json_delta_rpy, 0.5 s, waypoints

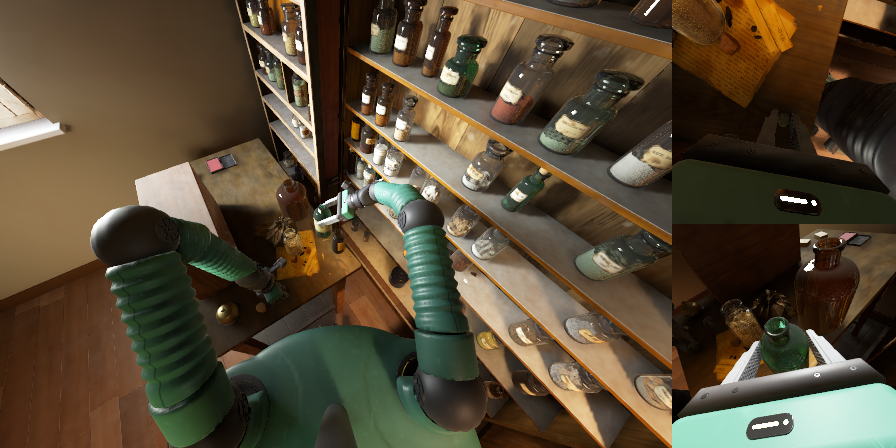R 653 -11 103, 12 80 -59, 99 -15 0, 75. L 379 158 15, 8 -17 -98, -90 -44 0, 21. Base. Camera 105 -7 847, 55 -6 -83, -11 -99 0

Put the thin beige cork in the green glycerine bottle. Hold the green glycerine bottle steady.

{"right": {"position": {"x": 0.0, "y": -0.3, "z": 0.1}, "rotation": {"roll": 0.0, "pitch": -0.1, "yaw": -0.1}, "grip": 0.64}, "left": {"position": {"x": 114.6, "y": -73.7, "z": 142.3}, "grip": 0.09}, "base": {"forward": 0.0, "left": -0.1, "turn_left": 0.0}}
